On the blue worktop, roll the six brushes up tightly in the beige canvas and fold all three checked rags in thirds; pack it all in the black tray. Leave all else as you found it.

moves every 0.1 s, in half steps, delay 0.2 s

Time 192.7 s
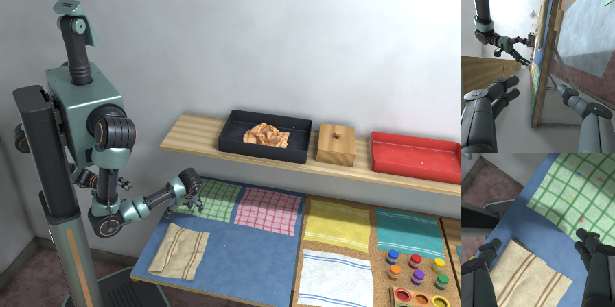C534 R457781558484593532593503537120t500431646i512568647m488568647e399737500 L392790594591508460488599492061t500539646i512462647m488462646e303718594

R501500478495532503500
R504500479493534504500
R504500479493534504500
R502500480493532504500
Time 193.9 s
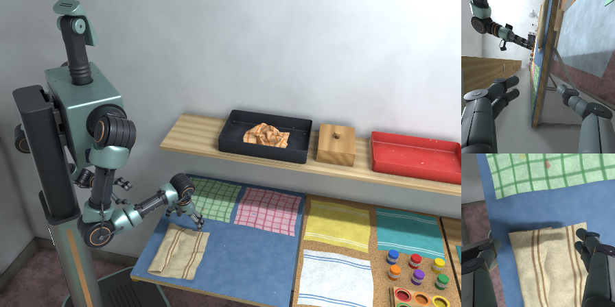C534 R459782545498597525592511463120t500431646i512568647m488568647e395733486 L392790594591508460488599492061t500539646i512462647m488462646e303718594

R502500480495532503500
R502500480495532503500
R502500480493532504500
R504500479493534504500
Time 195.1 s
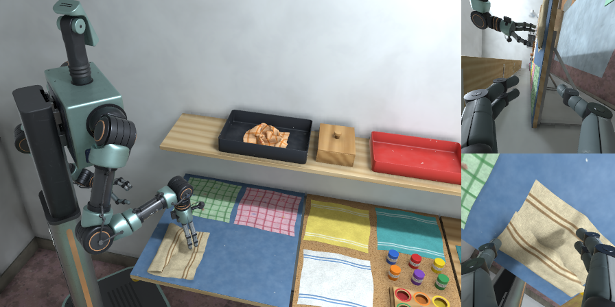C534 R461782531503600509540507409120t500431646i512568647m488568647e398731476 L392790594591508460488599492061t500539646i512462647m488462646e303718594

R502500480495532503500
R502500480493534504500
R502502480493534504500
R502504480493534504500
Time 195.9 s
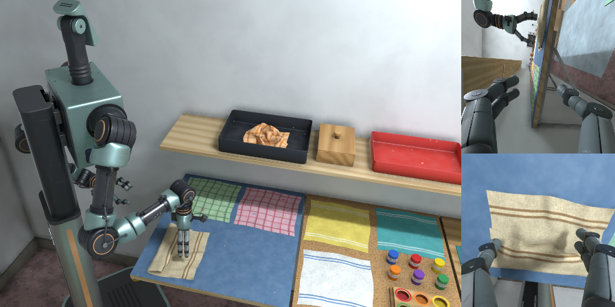C534 R461785522500600500492500400120t500431646i512568647m488568647e402728470 L392790594591508460488599492061t500539646i512462647m488462646e303718594

R491516492500518500500
R492512493500512500500
R496506498500508500500
hold
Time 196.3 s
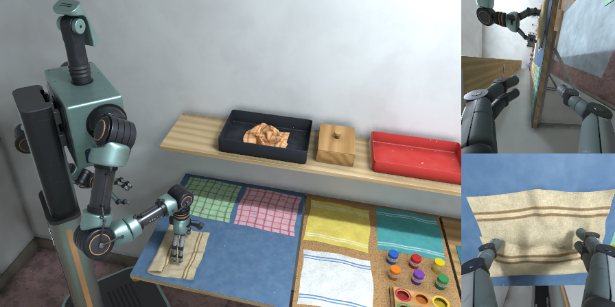C534 R459788520500600500477500403120t500431646i512568647m488568647e399727468 L392790594591508460488599492061t500539646i512462647m488462646e303718594

hold
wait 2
R499498503
hold
hold
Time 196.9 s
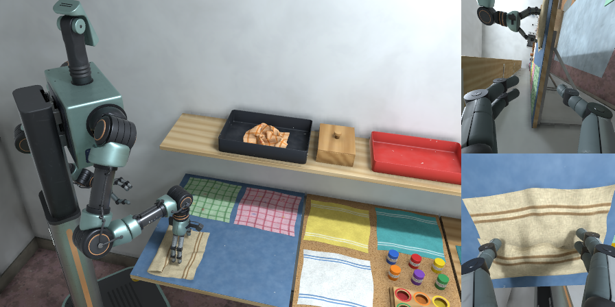C534 R459788520500600500476500403120t500431646i512568647m488568647e399727469 L392790594591508460488599492061t500539646i512462647m488462646e303718594

hold
R498504501500498500500
R497510502
R494516501500498500500
R492518502500498500500
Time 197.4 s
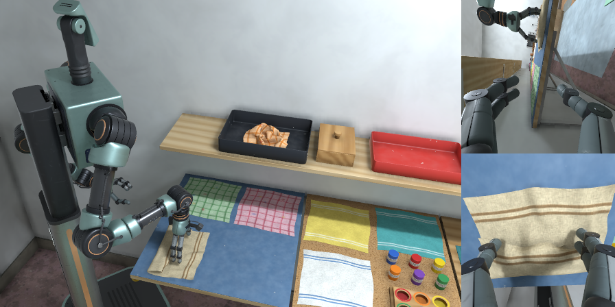C534 R458789521500600500477500403120t500431646i512568647m488568647e398727470 L392790594591508460488599492061t500539646i512462647m488462646e303718594

R492516502500498500500
R494512501500498500500
R496506500
R500502500500498500500
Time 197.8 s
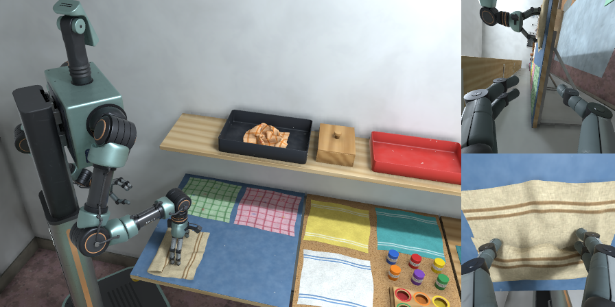C534 R457793521500600500478500402120t500431646i512568647m488568647e395728472 L392790594591508460488599492061t500539646i512462647m488462646e303718594

R504502500500494500500
R509500499500490500500
R511502498500486500500i500501500m500501500
R511502498500484500500
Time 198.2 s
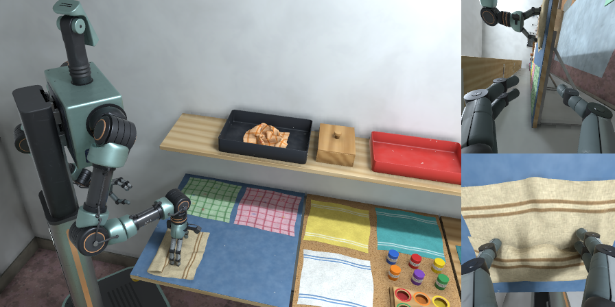C534 R457793521500600500481500402120t500431646i512568647m488568647e396728472 L392790594591508460488599492061t500539646i512462647m488462646e303718594

R509500499500482500500
R509500499500480500500t500499500
R509500499500478500500
R509500499500476500500
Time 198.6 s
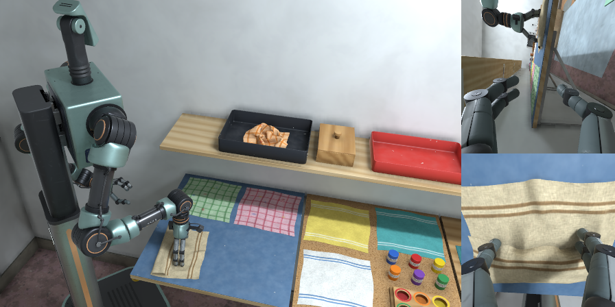C534 R459793521500600500494500400122t500430645i512569646m488569647e398728471 L392790594591508460488599492061t500539646i512462647m488462646e303718594

R509502499500474500500
R509502499500472500500m500501500
R507500500500468500500
R507500500500466500500
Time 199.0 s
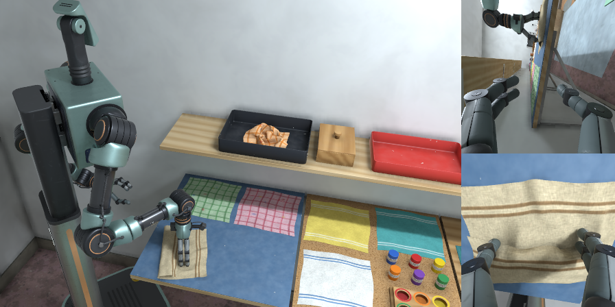C534 R461793521500600500512500401123t500429645i512569646m488569647e400728471 L392790594591508460488599492061t500539646i512462647m488462646e303718594

R507500500502462499500
R506500499500460500500i500501500
R504502500500462500500
R505502501500462500500t500499500m500501500
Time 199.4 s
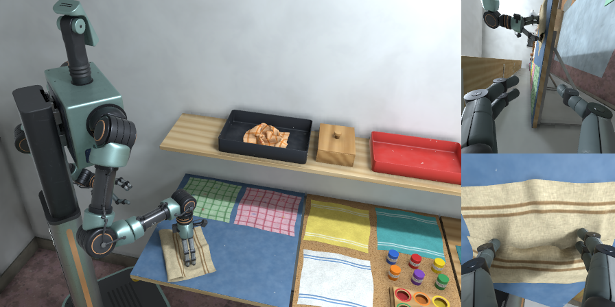C534 R462793521500600500538500407123t500429645i512570646m488570647e401728470 L392790594591508460488599492061t500539646i512462647m488462646e303718594

R504500500500462500500
R502500499500464500500t500499501m500501500
R502502499500464500500i500501501m500501500
R503500501500464500500m500502500
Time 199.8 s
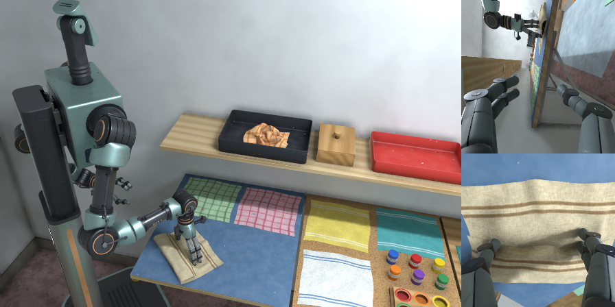C534 R463793521500600500562500422125t500428645i512570646m488570647e402729470 L392790594591508460488599492061t500539646i512462647m488462646e303718594

R503500501500464500500
R502502499500464500500m500501500
R502502499500464500500t500502501i500499501m500497501
R500502500500464500500t500506502i500496501m500494502
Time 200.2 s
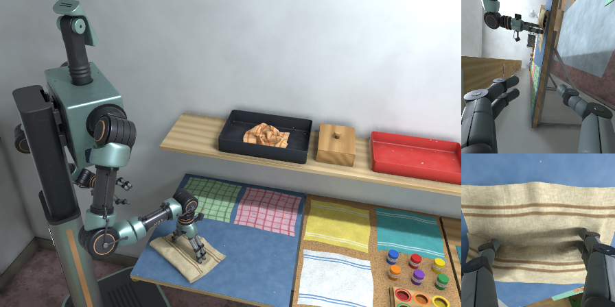C534 R463793521500600500581500441126t500427646i512572647m488572647e403728470 L392790594591508460488599492061t500539646i512462647m488462646e303718594

R500502500500464500500t500508502i500493502m500492502
R500502500500462500500t500508502
R500502500500462500500i500496501
R500504500500462500500t500503501i500498500m500498500
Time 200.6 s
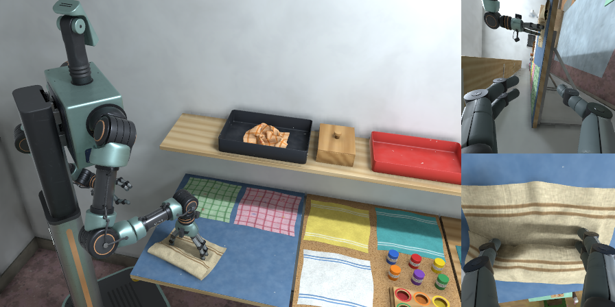C534 R464793521500600500594500465120t500431647i512568648m488567648e403728470 L392790594591508460488599492061t500539646i512462647m488462646e303718594

R502504499500462500500t500501500i500501500m500501500
R501504497498462501500t500496499i500504499m500504499
R499504498500464500500t500494498i500505498m500506498
R497504499500462500500t500494498i500505498m500506498
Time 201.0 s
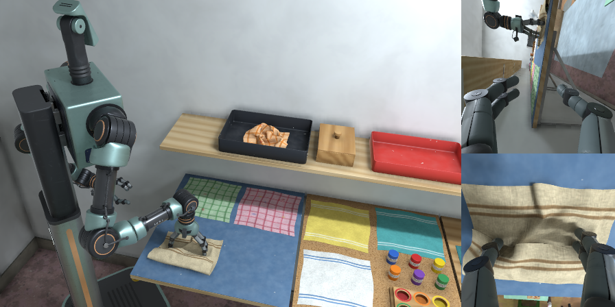C534 R464793521500600501600500493117t500433647i512567648m488566648e403728470 L392790594591508460488599492061t500539646i512462647m488462646e303718594

R497502499500462500500t500495499m500505499
R498502501500464500500t500497499i500503499
R498502501500464500500m500502500
R497500499500462500500
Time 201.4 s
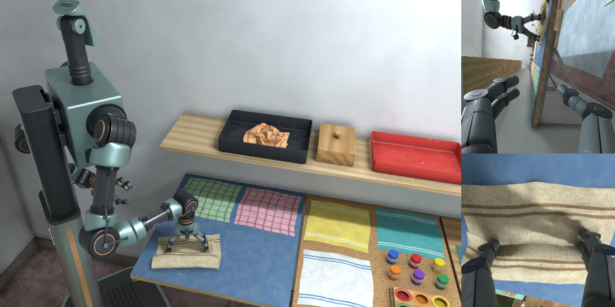C534 R463793520500600500598500521126t500426645i512572646m488573646e403728470 L392790594591508460488599492061t500539646i512462647m488462646e303718594

R497500499500464500500
R497500499500464500500
R498500501500464500500i500499500
R497500502500464500500
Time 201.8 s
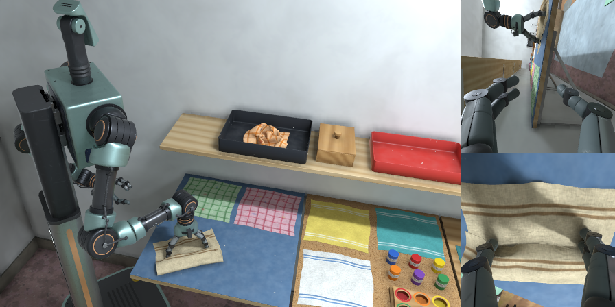C534 R463793520500600500588500547126t500425645i512574646m488574646e402728470 L392790594591508460488599492061t500539646i512462647m488462646e303718594

R494500501500464500500m500499500
R491500501500466500500t500501500
R491500501500466500500
R489500502500466500500t500501501m500500501
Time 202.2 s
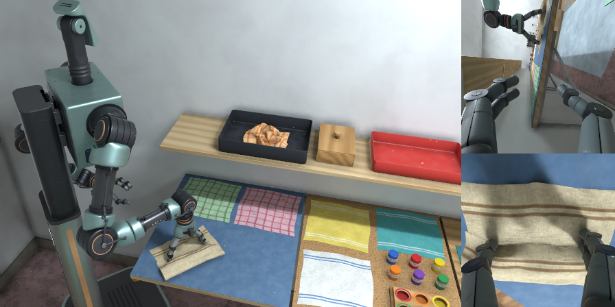C534 R461793520500600500573500569126t500425645i512572646m488574646e401728470 L392790594591508460488599492061t500539646i512462647m488462646e303718594

R488500503500466500500
R486500504500468500500
R485500502500472500500m500499500
R485502502500476500500
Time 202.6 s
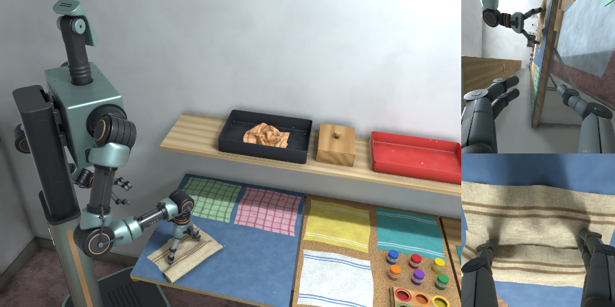C534 R459793521500600500553500585126t500425645i512572646m488574647e397728471 L392790594591508460488599492061t500539646i512462647m488462646e303718594

R491502501500486500500t500501500
hold
R500502500
hold
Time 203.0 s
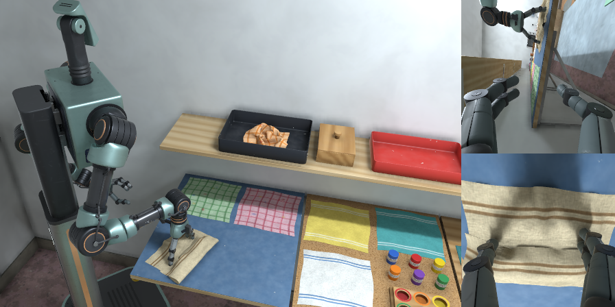C534 R456793521500600500540500592126t500426646i512572646m488573647e395728472 L392790594591508460488599492061t500539646i512462647m488462646e303718594

R500500500500498500500m500499500
R496502500500492500500
R489502502500484500500
R485502502500480500500
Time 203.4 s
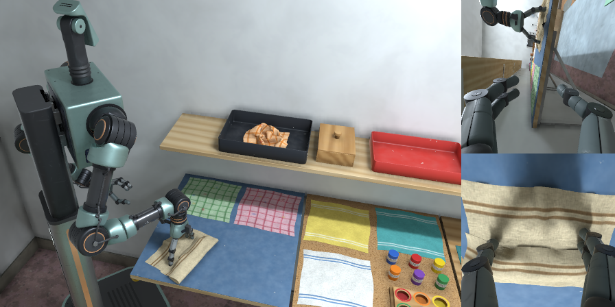C534 R456793521500600500538500593126t500426645i512572646m488573646e394727472 L392790594591508460488599492061t500539646i512462647m488462646e303718594

R482502501500482500500
R480502502500484500500
R479502500500484500500
R478502501500484500500i500501501
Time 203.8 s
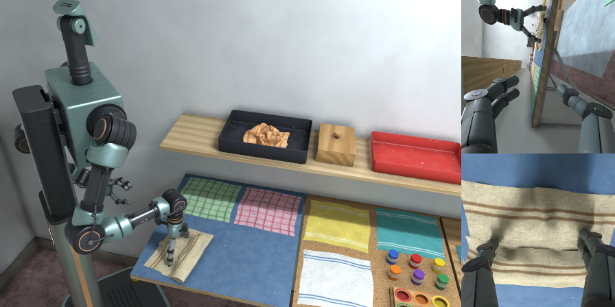C534 R452793521500600500525500597126t500426645i512573646m488573646e390727474 L392790594591508460488599492061t500539646i512462647m488462646e303718594

R474502503500486500500
R470502504500488500500i500500501
R470502504501490502500
R471502505i500498501
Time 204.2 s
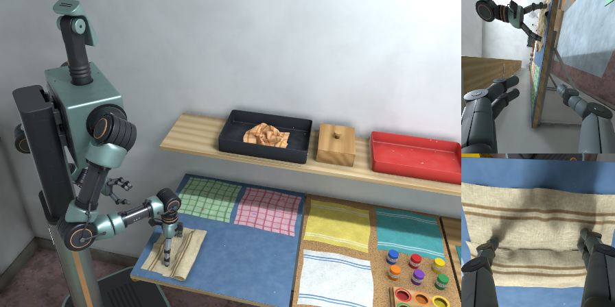C534 R447793522500600500514500599126t500426645i512575646m488573646e383725477 L392790594591508460488599492061t500539646i512462647m488462646e303718594

R473502506
R472502504500500500500i500498501
R472502504m500500501
R473502506
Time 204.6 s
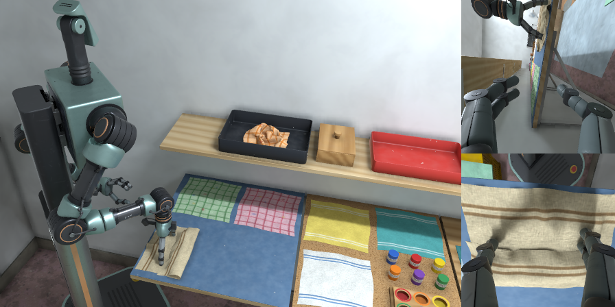C534 R441793523500600500511500599126t500426645i512574647m488573646e375723481 L392790594591508460488599492061t500539646i512462647m488462646e303718594

R475502505i500498500
R475502505t500501501i500498500
R475502505500500500500i500498500m500499500
R475502505
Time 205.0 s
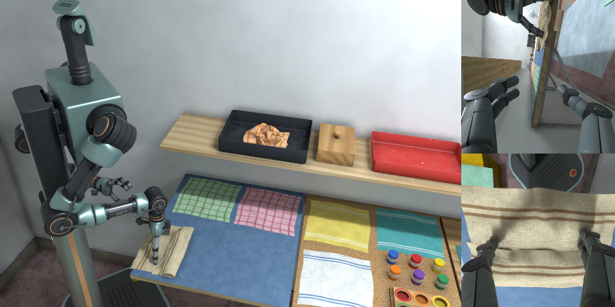C534 R436793524500600500511500599126t500426645i512573647m488573647e367719487 L392790594591508460488599492061t500539646i512462647m488462646e303718594

R475502505
R486502504
hold
R500502500m500500499
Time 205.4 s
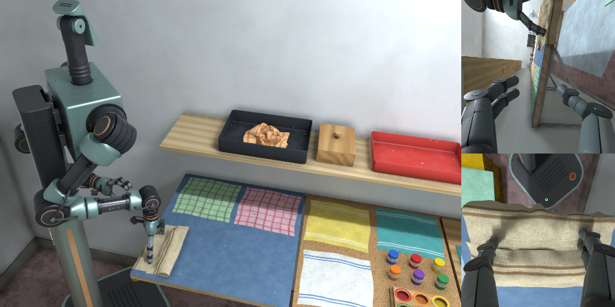C534 R431793525500600500511500599126t500425646i512572647m488573647e361716493 L392790594591508460488599492061t500539646i512462647m488462646e303718594

Ri500500499
Ri500501500
Ri500501500m500501500
hold
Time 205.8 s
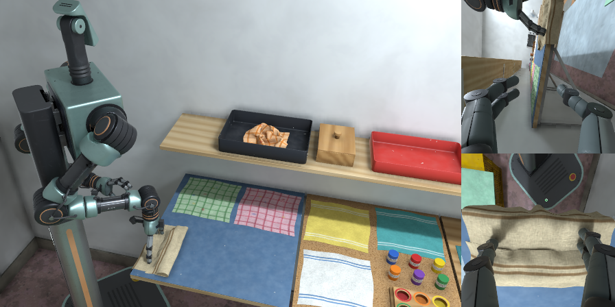C534 R431793525500600500511500599126t500426646i512572646m488572646e361716493 L392790594591508460488599492061t500539646i512462647m488462646e303718594

Rt500502500
hold
hold
hold
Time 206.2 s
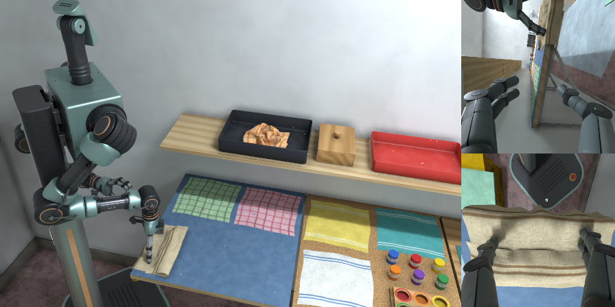C534 R431793525500600500511500599126t500426645i512573647m488573646e361716493 L392790594591508460488599492061t500539646i512462647m488462646e303718594

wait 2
R507484500507502500500t500501501
R511468503514502501500t500503501i500497500m500497500
R512468505522502501500t500504501i500497501m500496501
R510476510526504501500t500506502i500496502m500495502
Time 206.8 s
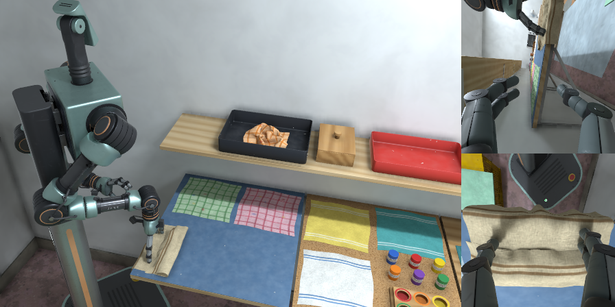C534 R432791525500600504511496599126t500427646i512573647m488573646e363716487 L392790594591508460488599492061t500539646i512462647m488462646e303718594

R511480515530506504500t500501500i500500499m500499500
R509482520532504503500t500501500i500497500m500498500
R509484520533504502500t500499498i500500499m500499499
R508486521533504502500t500502498i500496499m500497499
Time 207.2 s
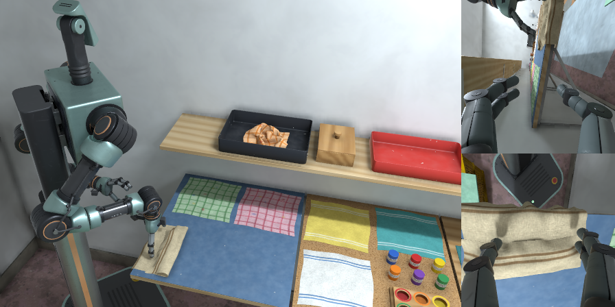C534 R434786528499597523514478596121t500431647i512569647m488569647e374712466 L392790594591508460488599492061t500539646i512462647m488462646e303718594

R507488519533504504500t500503499m500496499
R508488521534506503500t500504500i500496500m500496500
R507488519533506502500t500504500i500495500m500495500
R505488520533504502500t500507500i500495500m500495500
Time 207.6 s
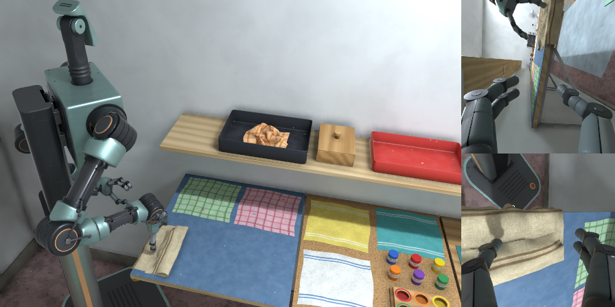C534 R435782533498589546518455588114t500434645i512565646m488565647e388705449 L392790594591508460488599492061t500539646i512462647m488462646e303718594

R496492521532504503500t500508500i500495500m500495500
R489496520532504503500t500505500i500495500m500495500
R482498517532504500500t500506500i500495500m500495500
R477502516533506502500t500504500i500495500m500495500
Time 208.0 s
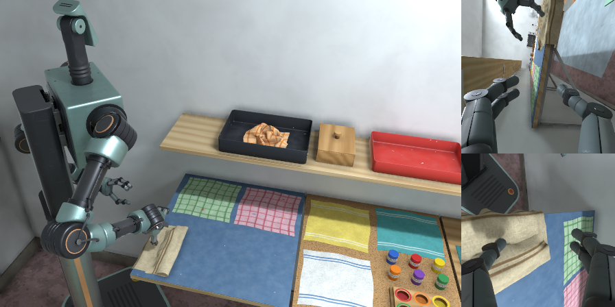C534 R435780538499575566522436574101t500441646i512560647m488559647e391700444 L392790594591508460488599493061t500539646i512462647m488462646e303718594

R475502517532506503500t500506500i500495500m500495500
R474502520532504503500t500504500i500495500m500495500
R474502520532504503500t500505500i500495500m500495500
R474502520533504502500t500504500i500495500m500495500
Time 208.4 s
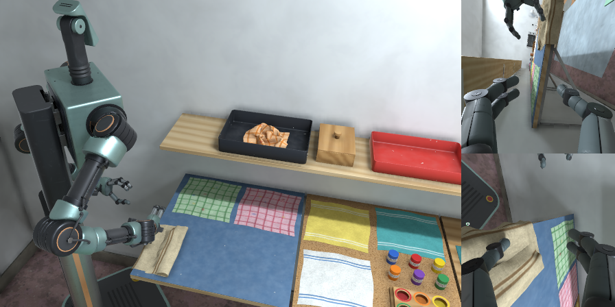C534 R430780542501557582525421555090t500447646i512554646m488554646e383701449 L392790594591508460488599493061t500539646i512462647m488462646e303718594

R476502519531504501500t500502500i500495500m500495500
R478502518529504502500t500504500i500495500m500495500
R480500517526502501500t500506500i500495500m500495500
R485500513523502500500i500495500m500495500
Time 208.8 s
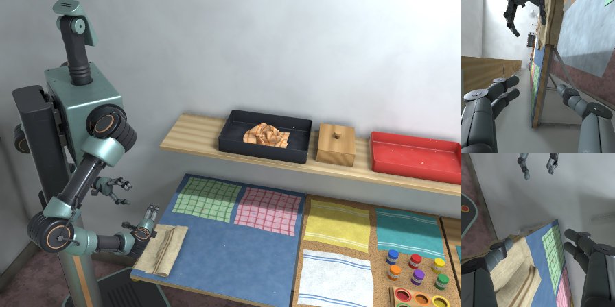C534 R425781546504537593528410534080t500451646i512548646m488548646e376706457 L392790594591508460488599493061t500539646i512462647m488462646e303718594

R488502511517502502500t500507500i500495500m500495500
R491502508513502502500t500501500i500495500m500495500
R496500505507500500500t500503500i500496500m500496500
Rt500503500
